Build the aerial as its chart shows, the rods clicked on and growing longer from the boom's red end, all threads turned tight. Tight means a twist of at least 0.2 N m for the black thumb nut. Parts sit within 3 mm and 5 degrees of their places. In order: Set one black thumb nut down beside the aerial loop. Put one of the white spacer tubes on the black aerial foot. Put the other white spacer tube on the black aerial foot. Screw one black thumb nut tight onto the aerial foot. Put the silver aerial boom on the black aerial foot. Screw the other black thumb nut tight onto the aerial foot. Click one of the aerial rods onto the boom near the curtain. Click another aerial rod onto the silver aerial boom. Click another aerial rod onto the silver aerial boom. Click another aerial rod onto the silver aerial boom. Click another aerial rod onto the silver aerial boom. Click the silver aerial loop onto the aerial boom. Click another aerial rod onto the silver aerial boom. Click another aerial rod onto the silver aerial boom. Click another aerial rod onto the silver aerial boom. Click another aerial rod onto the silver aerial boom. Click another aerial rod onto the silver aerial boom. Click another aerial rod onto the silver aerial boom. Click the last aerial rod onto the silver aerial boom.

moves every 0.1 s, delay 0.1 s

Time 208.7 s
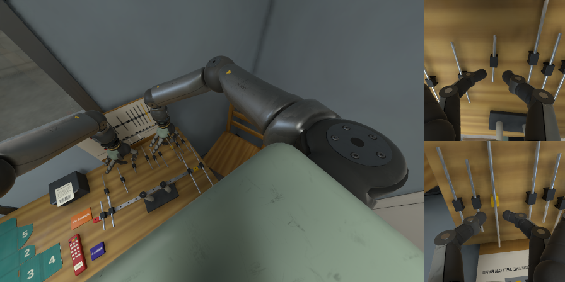C558 R441670358496600497419495442024t500479645i523603629m500520646r477601631e508561348 L391669330495600497587505549023t500521645i523398629m500481647r477397629e396559267

hold
L500499498
hold
hold
R499507497500499500500 L499512498500498500500
R497516495500498500500 L497523497500496499500
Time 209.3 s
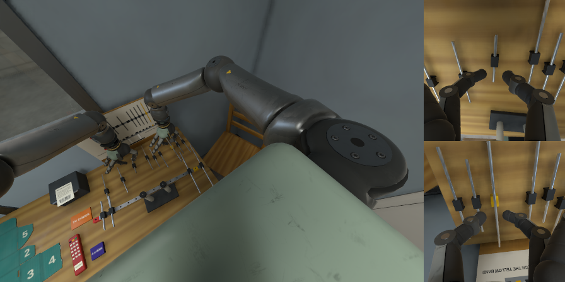C558 R441670358496600497419495442024t500479645i523603629m500520646r477601631e508561348 L391669329495600498587505549023t500521645i523398629m500481647r477397629e395559267

R497520495 L498524497
R499518497 L500518498
R501514498 L501509498
R502510499 L501502498
R501505499
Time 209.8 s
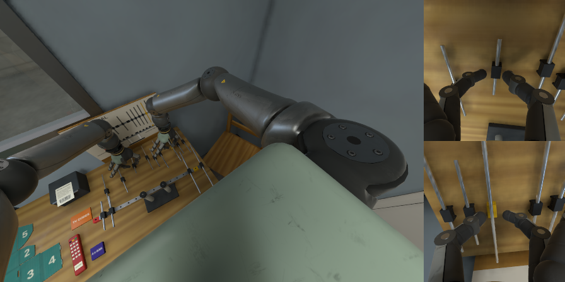C558 R440679357496600497420495441024t500479645i523603629m500520646r477601631e505567345 L390679329496600497585505552023t500521645i523398629m500481647r477397629e399567268

hold
hold
hold
Rt500503500m500498500r500502498 Lt500497500m500504500
Rt500504500m500496500 Lt500496500m500505500
R500499499t500504500 Lt500496500m500505500
